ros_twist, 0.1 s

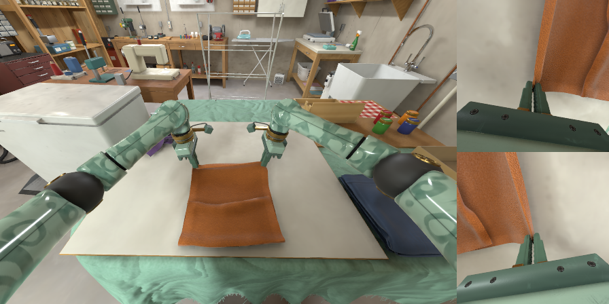R 607 -137 867, -1 16 -99, 100 1 -1, 6. L 600 126 865, -2 -16 -99, -100 -1 2, 6. Base. Head 0 42. Camera 184 0 1300, 74 0 -67, 0 -100 0

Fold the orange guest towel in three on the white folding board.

right_twist: {linear: {x: -0.039, y: -0.008, z: 0.062}, angular: {x: 0.00, y: -0.09, z: 0.00}}
right_gripper: {position: 0.007}
left_twist: {linear: {x: -0.033, y: -0.001, z: 0.061}, angular: {x: -0.02, y: -0.08, z: -0.04}}
left_gripper: {position: 0.007}
cmd_vel: {linear: {x: 0.000, y: 0.000}, angular: {z: 0.00}}
head: {pan: 0.00, tilt: 0.00}
